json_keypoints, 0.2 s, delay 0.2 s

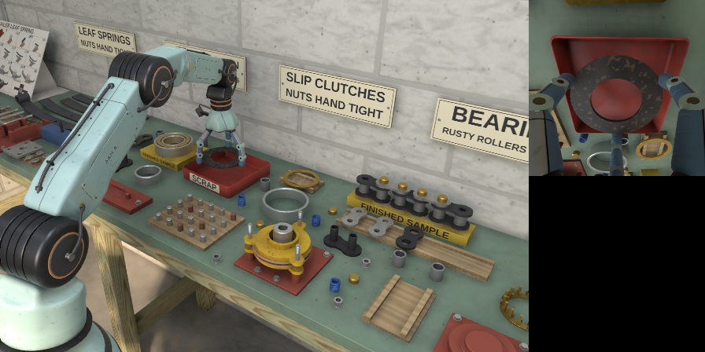R 606 141 72, 1 -1 -100, 84 -54 1, 126, tips 0 -73 147, 62 35 147, -61 35 147. Base. Camera -337 -685 707, 71 51 -49, 59 -81 0
{"arm": {"points": [605.7, 142.2, 192.1, 544.8, 180.9, 71.5, 667.9, 101.7, 72.7], "thumb": [0.0, -72.7, 147.2], "index": [62.0, 34.8, 147.1], "middle": [-60.7, 34.5, 147.0]}, "base": [0.0, 0.0, 0.000]}

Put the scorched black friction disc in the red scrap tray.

{"arm": {"points": [606.2, 141.9, 167.7, 551.6, 176.6, 47.1, 662.2, 105.5, 48.3], "thumb": [0.0, -64.0, 148.7], "index": [50.8, 27.0, 149.1], "middle": [-48.2, 28.0, 149.3]}}
